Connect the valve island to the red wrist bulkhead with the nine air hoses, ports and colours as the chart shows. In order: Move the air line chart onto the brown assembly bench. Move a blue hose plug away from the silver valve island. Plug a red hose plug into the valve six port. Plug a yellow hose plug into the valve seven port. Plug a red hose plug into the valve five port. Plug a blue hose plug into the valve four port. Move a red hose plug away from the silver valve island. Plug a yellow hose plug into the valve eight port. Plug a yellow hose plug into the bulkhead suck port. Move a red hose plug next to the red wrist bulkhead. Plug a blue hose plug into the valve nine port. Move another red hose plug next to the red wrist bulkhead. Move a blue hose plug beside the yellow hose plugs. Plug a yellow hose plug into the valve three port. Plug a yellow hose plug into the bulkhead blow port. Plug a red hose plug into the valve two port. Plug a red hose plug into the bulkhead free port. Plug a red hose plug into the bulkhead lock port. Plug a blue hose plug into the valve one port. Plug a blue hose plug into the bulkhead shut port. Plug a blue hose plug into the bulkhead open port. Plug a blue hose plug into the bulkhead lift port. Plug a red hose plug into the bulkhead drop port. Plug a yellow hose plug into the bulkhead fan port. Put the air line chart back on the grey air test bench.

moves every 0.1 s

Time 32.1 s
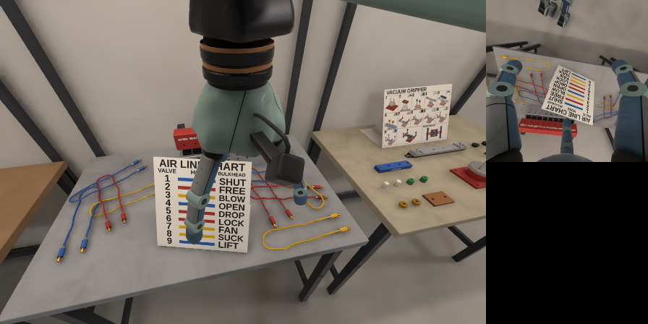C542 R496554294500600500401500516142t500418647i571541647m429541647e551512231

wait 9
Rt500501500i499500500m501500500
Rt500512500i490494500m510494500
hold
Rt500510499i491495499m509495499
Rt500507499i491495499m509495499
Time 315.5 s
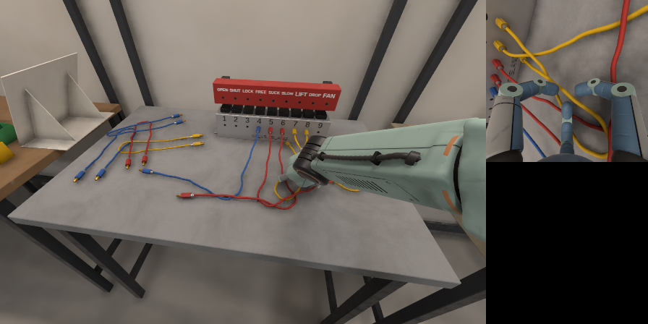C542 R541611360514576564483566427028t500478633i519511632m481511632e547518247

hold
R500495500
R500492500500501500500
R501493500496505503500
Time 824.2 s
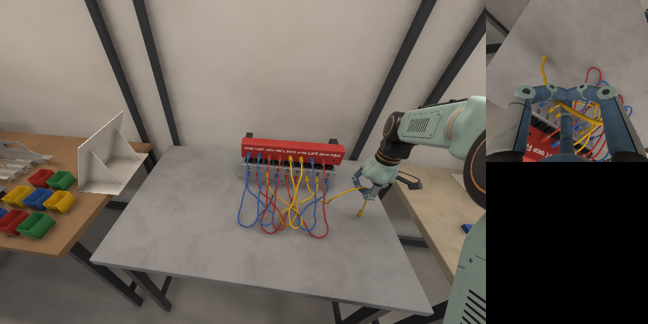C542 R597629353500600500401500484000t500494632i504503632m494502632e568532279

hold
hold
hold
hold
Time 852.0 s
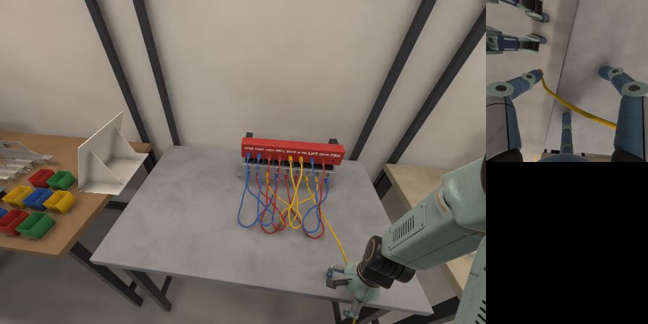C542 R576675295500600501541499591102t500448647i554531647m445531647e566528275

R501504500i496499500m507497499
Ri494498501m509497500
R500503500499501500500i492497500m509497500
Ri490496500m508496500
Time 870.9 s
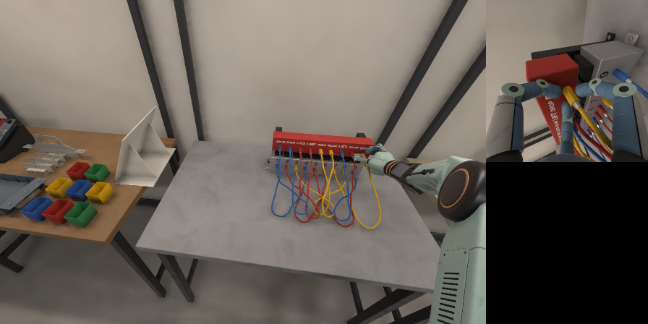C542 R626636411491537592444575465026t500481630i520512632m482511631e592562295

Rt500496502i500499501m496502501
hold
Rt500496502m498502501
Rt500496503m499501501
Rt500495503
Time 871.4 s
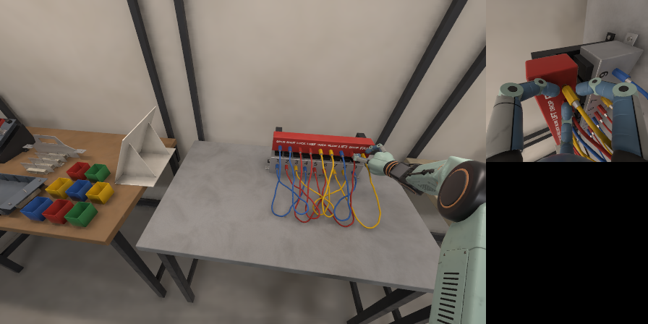C542 R626636411491537593444575465029t500479631i520512633m479512633e592562295

R499500500t500503502i496498500m504498500
R496503491t500504501
R493505483t500505500i496498500m505498500
R495504486t500505499i500500499m505498500
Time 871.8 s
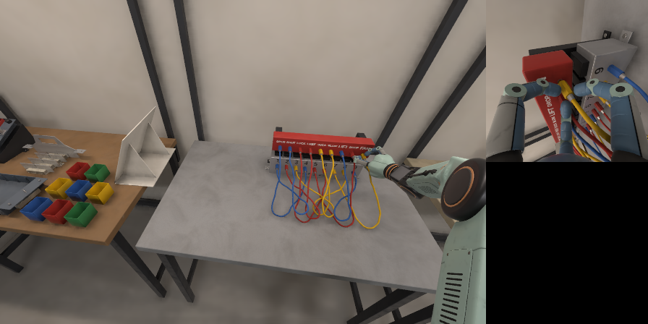C542 R625637408491537593444575465023t500482633i517510633m482509633e591560294

Rt500499499i501501500m505499500
Rm505498500
R501501501m505498499
R503498502m505498499
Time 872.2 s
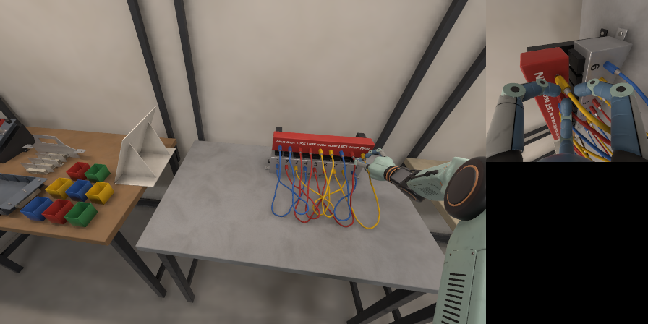C542 R624637406491537593444575465020t500481632i518511632m487507633e591559293

R504496503m505498499
R503497507m504498500
R502499509m504498500
R500501509i499499500m501500500
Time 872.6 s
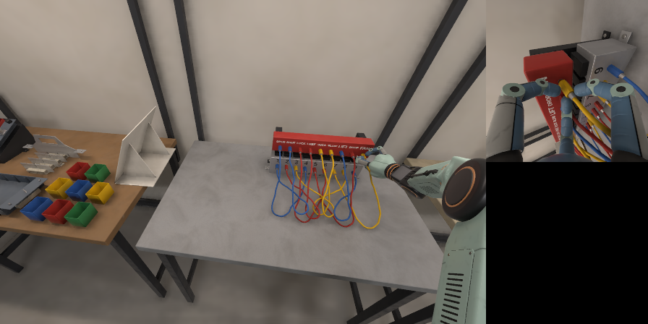C542 R625636408491537592444575464017t500481632i518511633m491505633e591561294

R499502507t500504498i494496497m505498496
R499501505t500505498i493495496m505497496
R499498502t500505498i492495496m506497496
R500496501t500505498m506497496
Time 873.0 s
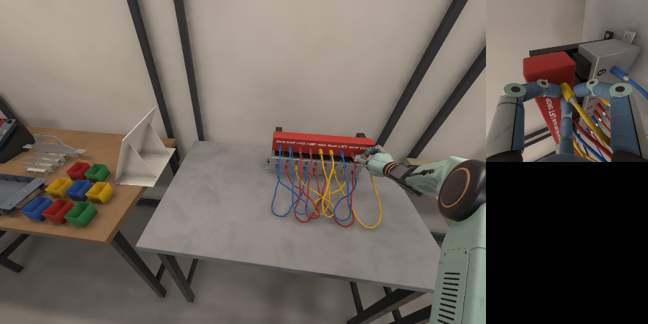C542 R625636410491537593444575465014t500483632i517510632m492504631e591562295

R502496501i492495496m507497496
R503497500t500505497m508497495
R504498500i491494495m509496494
R503500500t500504497i491494494m510496493
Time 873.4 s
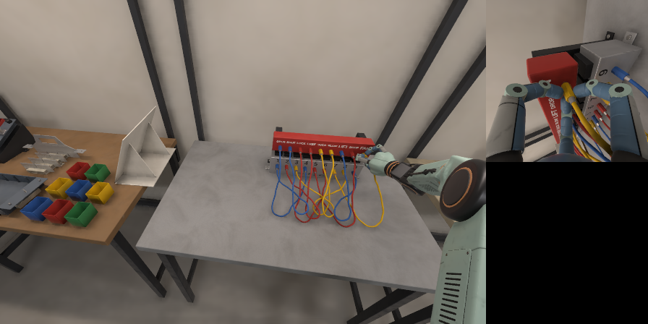C542 R626635410491537592444575464012t500485631i516510632m492504631e592561294

R503502500t500504498i490493494
R502504501i489493493m511495492
R501505501t500505497m512495491
R500503501t500506497i488492492m513495491
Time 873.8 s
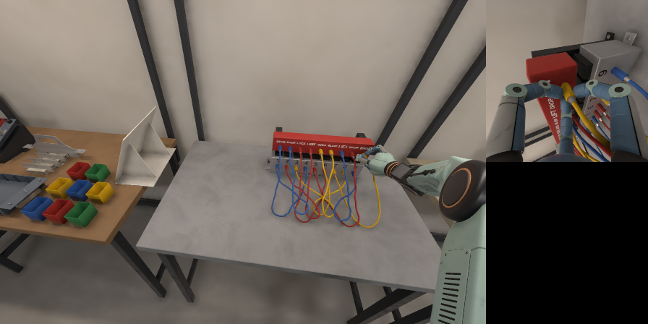C542 R626636410491536593444575465012t500485630i516510632m492503631e592562295

R500502500i488492491m514495490
R499501497t500507496i487492490m514494489
R499501494
R499502492t500509495i486492489m515494487
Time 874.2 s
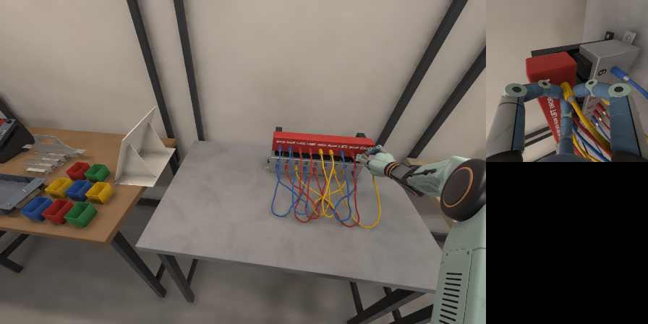C542 R625636409491536593444575465012t500484631i516509632m492503632e591561294

R499502492i485491489m516494487
R499501496
Rt500509494i484491489m517494486
hold
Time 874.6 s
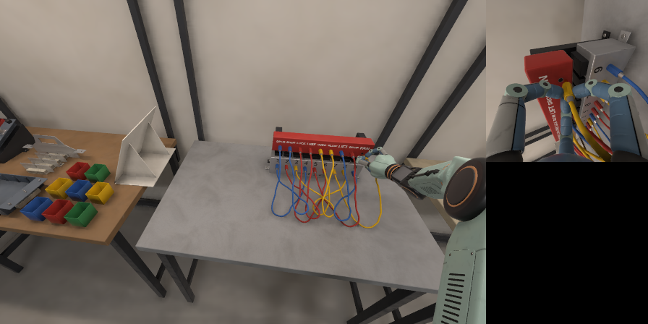C542 R625636407491537593444575465011t500486631i515509631m493503631e591560293

R500500499t500510493i483491488m518493484
hold
Rt500511493i482490487m519493483
Rt500509494i486492490m515494487
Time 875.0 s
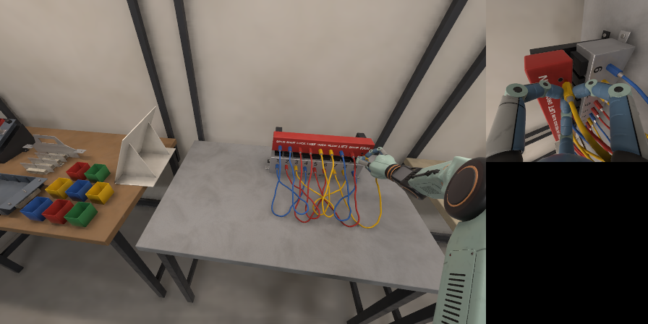C542 R625636407491537593444575465011t500486631i515509631m493503631e591559293

R498503501t500503498i495497497m506498496
R497505501t500499500i501500500m499500500
Rt500496500i503501500m497502500
Rt500494500i504502500m496503500
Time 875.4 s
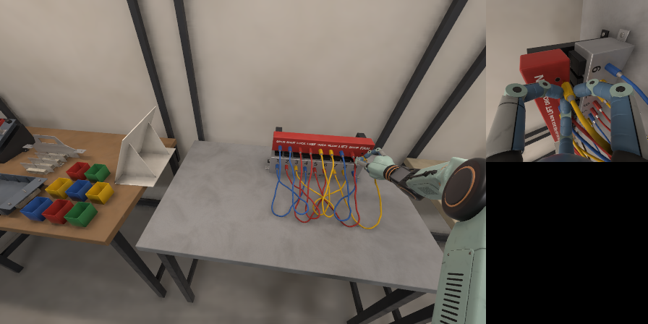C542 R624637407491537593444575465014t500484631i518510632m491503631e591560294

R499500499t500491502i506503500m487509501
Rt500492502i506504500m486509501
R499500498t500496501i505503501m487510501
R499500497t500501500i502501500m489508501
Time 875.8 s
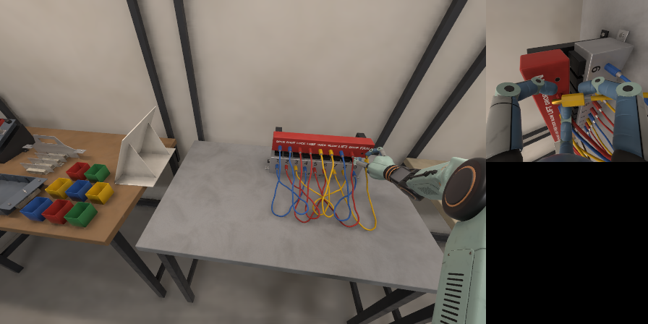C542 R624637407491537593444575465031t500475633i523514632m483509631e591560294

R498500497t500502500i500500501m492507502
R499500497i497498500m495506502
Ri495497500m498504502
Ri496498500m500503502
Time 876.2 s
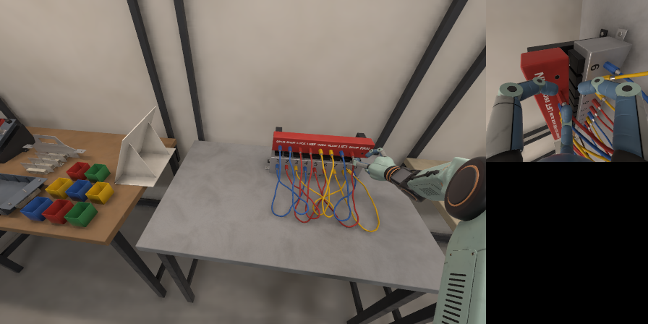C542 R624637406491537593444575465036t500477633i522513632m475515632e591559293

Rm501502502
Rm502501501
Rm503500501
R500501498t500501500i499499500m504498500
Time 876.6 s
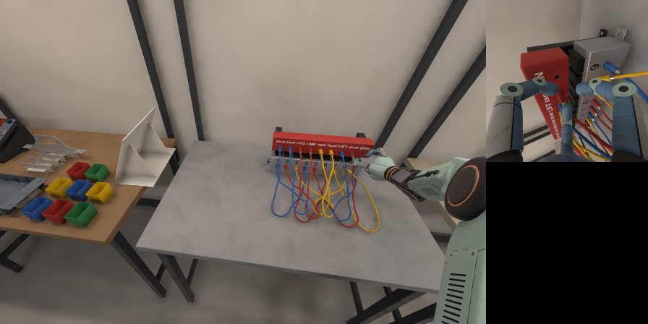C542 R624637406491537592444575465033t500477633i520512633m477514634e591559293

R502500489t500500499i498499499m502499498
R505502479500499498500t500504498i493496497m507496496
R510508471501493493500t500501499i498499499m503498498
R515516468501486487500t500503498i495497497m507496497
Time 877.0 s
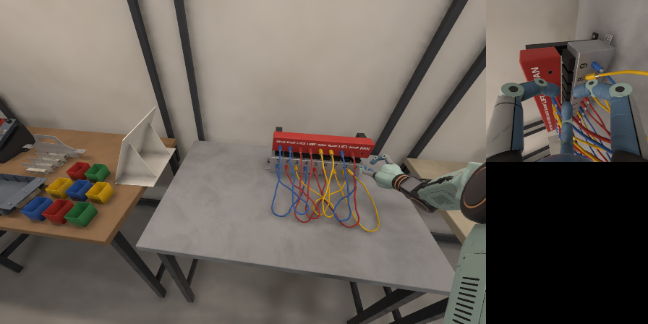C542 R627640395487537592453579461024t500479631i516509631m482511631e594557290

R517522474503483484500t500499502i503502502m499500502
R514523483505481484500m499501502
R511525489506480483500
R509525494507481484500t500499500
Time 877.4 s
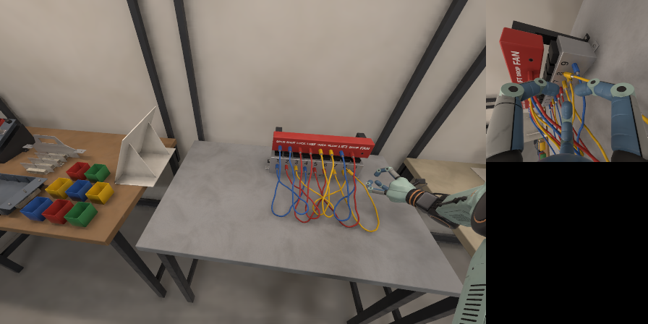C542 R632650388471536589486590459027t500479633i518511633m482511632e604566289

R504525501508482485500
R500524508508483486500
R498520511507486489500
R498515509506490492500
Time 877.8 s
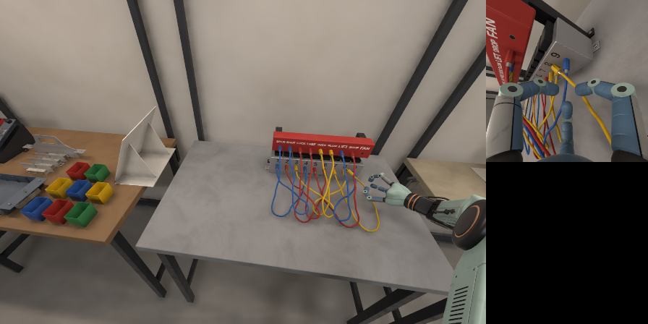C542 R632660391457534584513594468027t500478632i519511633m481511632e609583291

R499508505503495496500
hold
R500499500501500500500
hold
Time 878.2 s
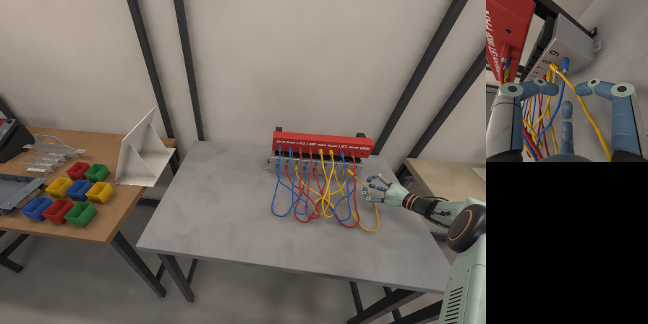C542 R632661392455533583516594471027t500478632i519511633m481511632e610588292

hold
R496504507
R492509514
R491510515
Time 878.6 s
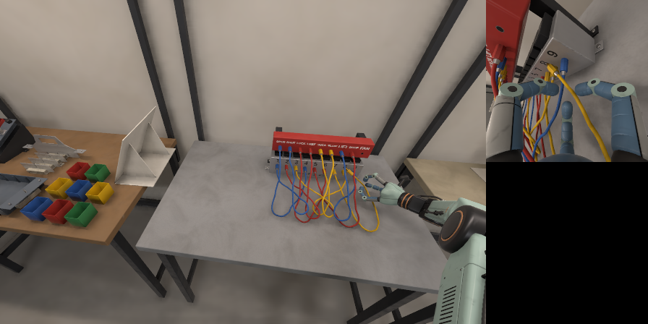C542 R630663395455533583516594471027t500478632i519511633m481511632e609590293

R493507512
R496504507
R498503504
hold
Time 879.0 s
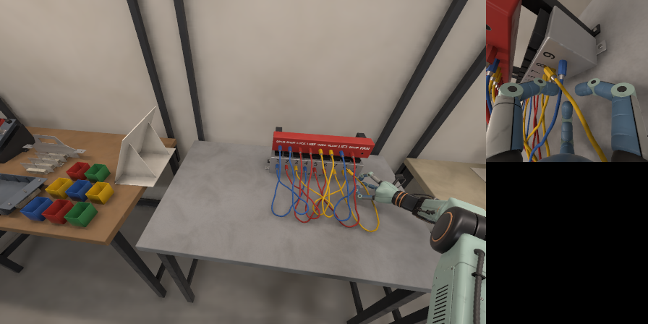C542 R628665399455533583516594471027t500478632i519511633m481511632e608594295

hold
hold
Rt500505500i496497500m504497500
hold
Rt500505500i496497500m504497500
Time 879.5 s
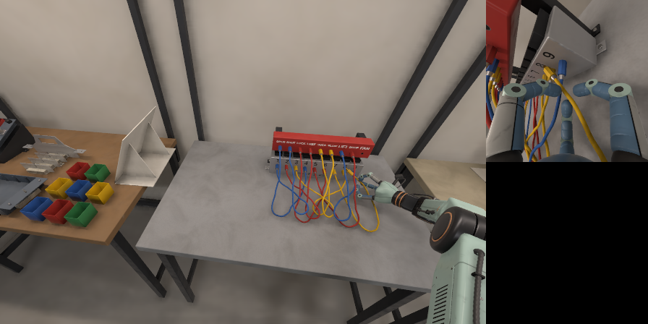C542 R628665399455533583516594471020t500482632i516509633m484509633e608594295

Rt500504500i495497500m504498500
Rt500503500i495498500m504498500
Rt500504500i495497500m504498500
Rt500504500i495497500m504498500
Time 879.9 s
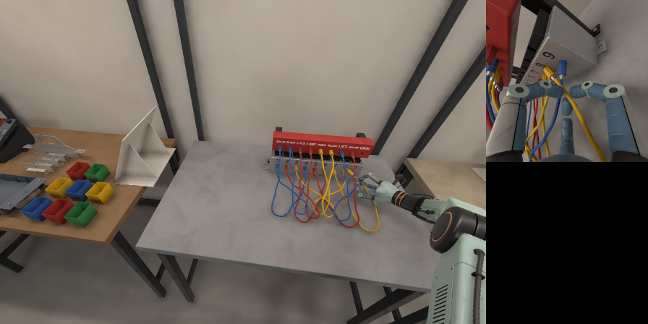C542 R628665399455533583516594471011t500486633i511507633m488507633e608594295

Rt500504500i495497500m504498500
Rt500505499i495497499m504498500
Rt500506499i495496499m504497500
Rt500501499i499498499m505497500
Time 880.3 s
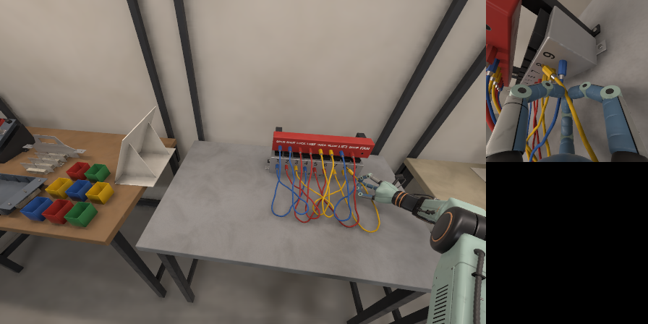C542 R628665399455533583516594471005t500488635i508506634m492505633e608594295

hold
Rt500505497i496497497m503499498
Rt500509494i491495493m506497494
Rt500512492i487493490m510495491
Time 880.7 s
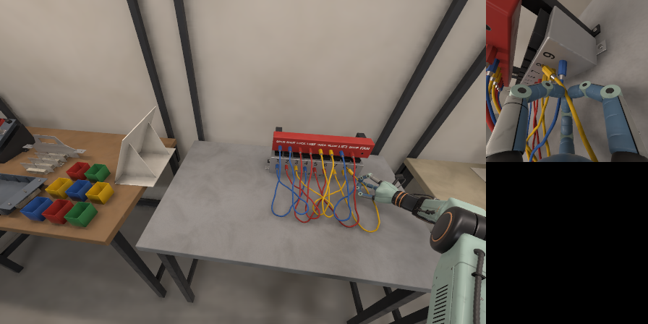C542 R628665399455533583516594471004t500488634i509505634m493503632e608594295

Rt500512492i486492489m511494491
hold
Ri487493491
hold
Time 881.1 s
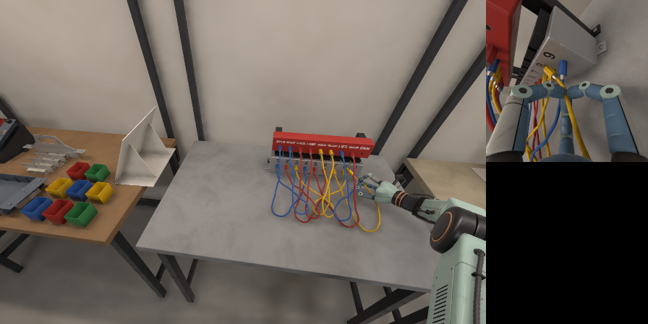C542 R628665399455533583516594471002t500489634i508504633m493503632e608594295

hold
hold
hold
hold
hold
